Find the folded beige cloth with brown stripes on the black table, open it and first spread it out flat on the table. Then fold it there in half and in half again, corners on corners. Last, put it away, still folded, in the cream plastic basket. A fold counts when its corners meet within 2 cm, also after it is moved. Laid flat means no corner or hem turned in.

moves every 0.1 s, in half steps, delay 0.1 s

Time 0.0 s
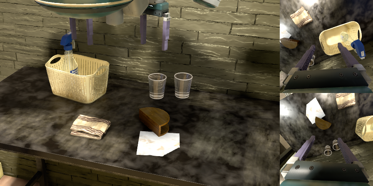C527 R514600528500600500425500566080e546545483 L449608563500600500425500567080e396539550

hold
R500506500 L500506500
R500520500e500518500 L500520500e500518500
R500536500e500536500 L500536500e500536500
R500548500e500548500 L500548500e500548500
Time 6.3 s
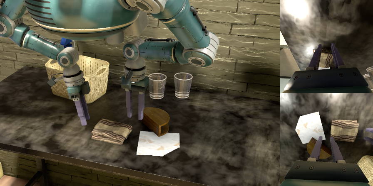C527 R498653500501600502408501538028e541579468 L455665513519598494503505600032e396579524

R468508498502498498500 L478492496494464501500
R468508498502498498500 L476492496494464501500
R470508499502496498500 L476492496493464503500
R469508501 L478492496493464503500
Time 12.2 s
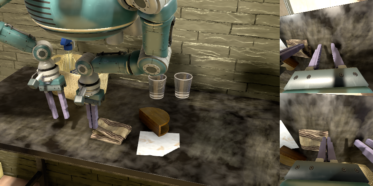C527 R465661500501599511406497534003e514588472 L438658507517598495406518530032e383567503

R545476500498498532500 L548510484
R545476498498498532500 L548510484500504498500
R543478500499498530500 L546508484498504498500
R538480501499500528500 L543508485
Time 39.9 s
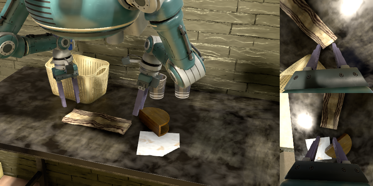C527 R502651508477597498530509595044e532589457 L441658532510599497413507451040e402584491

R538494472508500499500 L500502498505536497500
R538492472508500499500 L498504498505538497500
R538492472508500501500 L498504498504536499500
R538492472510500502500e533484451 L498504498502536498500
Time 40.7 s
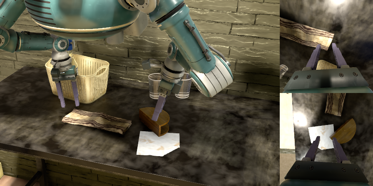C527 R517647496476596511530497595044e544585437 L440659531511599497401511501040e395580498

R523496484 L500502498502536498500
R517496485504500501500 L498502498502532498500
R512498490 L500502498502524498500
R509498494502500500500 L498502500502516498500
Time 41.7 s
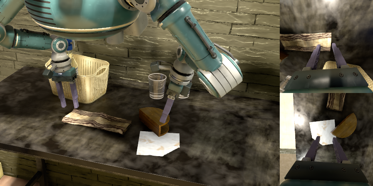C527 R523646492476596514530493595044e547581430 L440660530511599496405512530040e392578503

L502530513500506500500
L504536513500506500500
L501536508500504500500
L500532502
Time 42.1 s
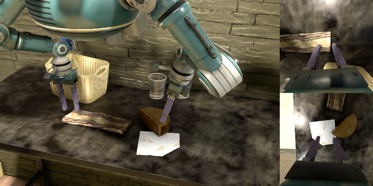C527 R523646492476596514530493595044e547581430 L440665532511599496406512533040e394580505

L500526500
L502516500
hold
hold
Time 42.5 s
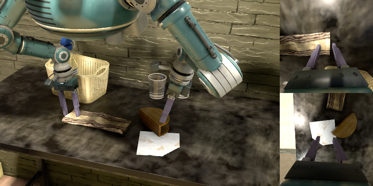C527 R523646492476596514530493595044e547581430 L441670533511599496407512534040e396582506

L498500500500500500495
hold
hold
L500500500500500500495
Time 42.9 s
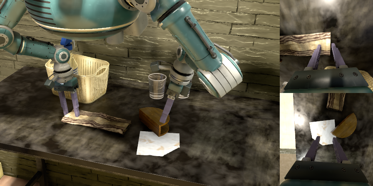C527 R523646492476596514530493595044e547581430 L440670532511599496407512534035e396582506

hold
L500500500500500500495
hold
L500500500500500500495
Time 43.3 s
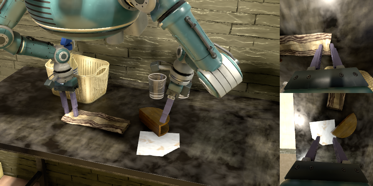C527 R523646492476596514530493595044e547581430 L440670532511599496407512534026e396582506

hold
L500500500500500500495
hold
L500500500500500500495
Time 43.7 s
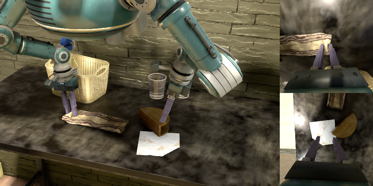C527 R523646492476596514530493595044e547581430 L440670532512599496407512534017e396582506

hold
L500500500500500500497
hold
L500502500500500500497
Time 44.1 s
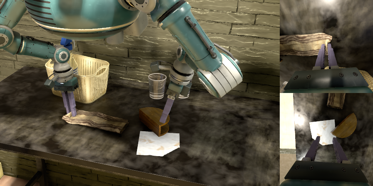C527 R523646492476596514530493595044e547581430 L440670532512599496407512534009e396582506

hold
hold
L500500500
L500500500500500500497
hold
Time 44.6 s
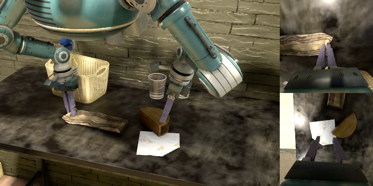C527 R523646492476596514530493595044e547581430 L441670532512599496407512534005e396582506

hold
L500502500500500500505
L504494499502500500500
L513484494504500501500
L528468489506500501500
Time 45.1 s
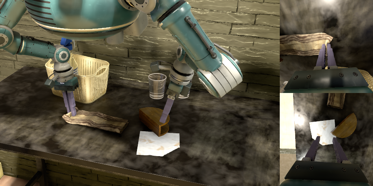C527 R523646492476596514530493595044e547581430 L441669532512599497407512534005e396582506

L543452485508500499500
L554442481508500499500
L556438480506500501500
L559440478506500501500
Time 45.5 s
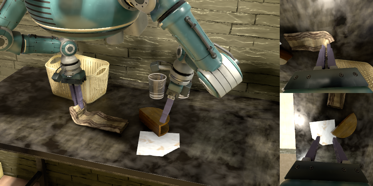C527 R523646492476596514530493595044e547581430 L450659529511599502407510534005e397583501

L560442480504500503500
L552452481
L539466487500500502500
L524480490500500502500
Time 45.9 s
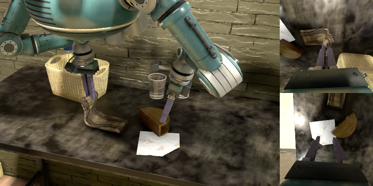C527 R523646492476596514530493595044e547581430 L462647525510599504406508534005e406588499

L511492496
hold
hold
L511510496502500502500
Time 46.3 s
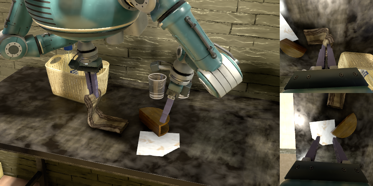C527 R523646492476596514530493595044e547581430 L463646524509600504406507534005e407589499

L526520490501500504500
L544530483503500507500
L552536481503500509500
L552538481503500509500
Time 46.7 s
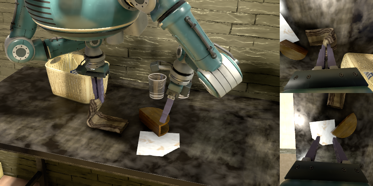C527 R523646492476596514530493595044e547581430 L469651522505600506406503534005e413592499

L548536482503500507500
L541534485503500507500
L537532486503498505500
L532530490501498504500
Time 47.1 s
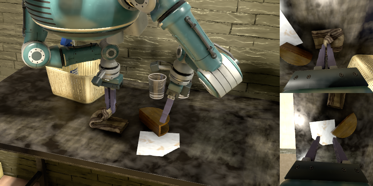C527 R523646492476596514530493595044e547581430 L479659519499600508406497534005e425595498

L524524490501500504500
L513514494
hold
hold
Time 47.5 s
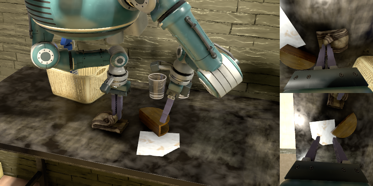C527 R523646492476596514530493595044e547581430 L483663517497600508406495534005e432596497

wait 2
L500500500500500500540
L500500500500500500540
L500500500500500500540
L500500500500500500536
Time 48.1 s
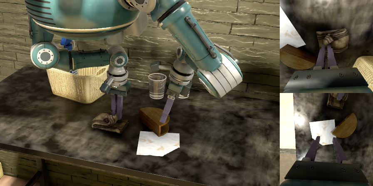C527 R523646492476596514530493595044e547581430 L483663517497600508406495534011e432596497

hold
hold
hold
hold
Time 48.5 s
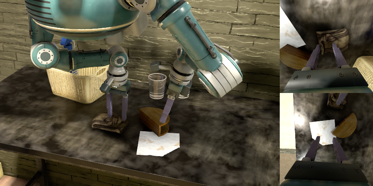C527 R523646492476596514530493595044e547581430 L483663517497600508406495534046e432596497

hold
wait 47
L500498500
L504490499
L509478497
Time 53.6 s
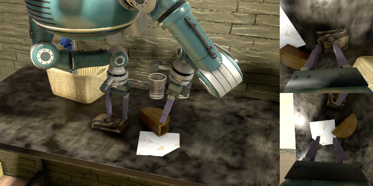C527 R523646492476596514530493595044e547581430 L483662517497600508406495534047e432596497

L509466497
L502460498
L496462501
L494468501e495500505
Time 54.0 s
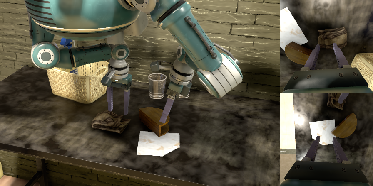C527 R523646492476596514530493595044e547581430 L484654517498600508406495534047e432595496

L496482501
hold
L500500500
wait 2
L504512511498498500496
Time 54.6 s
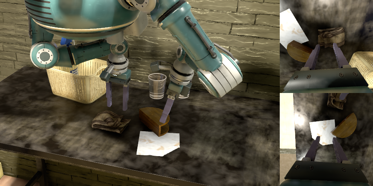C527 R523646492476596514530493595044e547581430 L484652517497600508406495534047e432596497

L509526520498496502500
L511538528496494501500
L513544531496494501500
L510542524498496500496
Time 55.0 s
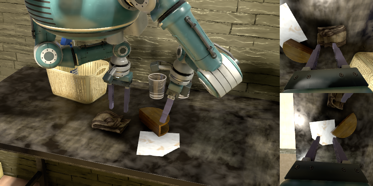C527 R523646492476596514530493595044e547581430 L485657520496600506405494532043e434596500

L506534513498498500500
L501528504498500500496
L502524502
L500516500500500498496
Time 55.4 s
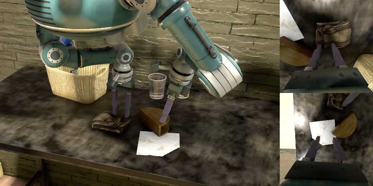C527 R523646492476596514530493595044e547581430 L486665524496600504405495530035e437596503

hold
L498500500500500500497
hold
hold
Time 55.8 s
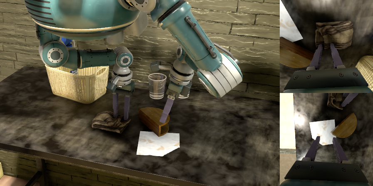C527 R523646492476596514530493595044e547581430 L486666523496600504405495530028e437596502

L500500500500500500496
hold
L500500500500500500496
hold
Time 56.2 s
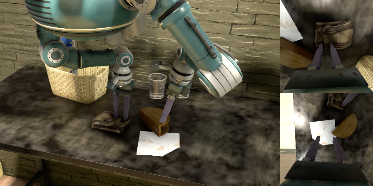C527 R523646492476596514530493595044e547581430 L486666524496600504405495530020e437596503

L500500500500500500496
hold
L500500500500500500496
hold
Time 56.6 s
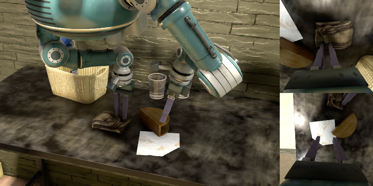C527 R523646492476596514530493595044e547581430 L486666524496600504405495530012e437596503

L500500500500500500497
hold
L500500500500500500497
hold
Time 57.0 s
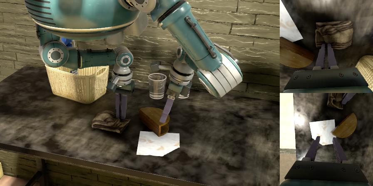C527 R523646492476596514530493595044e547581430 L486666524496600504405495530008e437596502

hold
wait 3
L507496497
L514492492
L518490489
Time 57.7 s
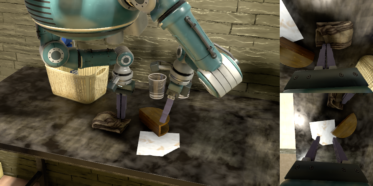C527 R523646492476596514530493595044e547581430 L488665523496600504405495530003e438596502

L518494489
L518498489
L516500491
L511500496
